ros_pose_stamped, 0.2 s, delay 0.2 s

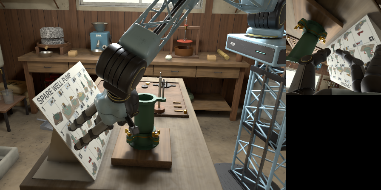R 797 340 1037, 0 -60 -80, 96 24 -18, 14, tips 0 -20 176, 30 125 157, 0 17 178, -30 123 158. Base. Camera 859 985 1392, -21 -90 -37, -98 21 2
pose: {position: {x: 0.7966, y: 0.3404, z: 1.0371}, orientation: {x: 0.563, y: 0.763, z: -0.256, w: 0.189}}
gripper: {position: 0.0137}
thumb: {thumb_x: 0.0000, thumb_y: -0.0204, thumb_z: 0.1759}
index: {index_x: 0.0303, index_y: 0.1250, index_z: 0.1566}
middle: {middle_x: 0.0000, middle_y: 0.0166, middle_z: 0.1778}
ring: {ring_x: -0.0303, ring_y: 0.1232, ring_z: 0.1584}
base: {forward: 0.0000, left: 0.0000, turn_left: 0.000}

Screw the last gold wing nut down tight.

pose: {position: {x: 0.7665, y: 0.3206, z: 1.0181}, orientation: {x: 0.562, y: 0.763, z: -0.256, w: 0.189}}
gripper: {position: 0.0138}
thumb: {thumb_x: 0.0000, thumb_y: -0.0200, thumb_z: 0.1761}
index: {index_x: 0.0303, index_y: 0.1243, index_z: 0.1568}
middle: {middle_x: 0.0000, middle_y: 0.0173, middle_z: 0.1780}
ring: {ring_x: -0.0303, ring_y: 0.1256, ring_z: 0.1568}
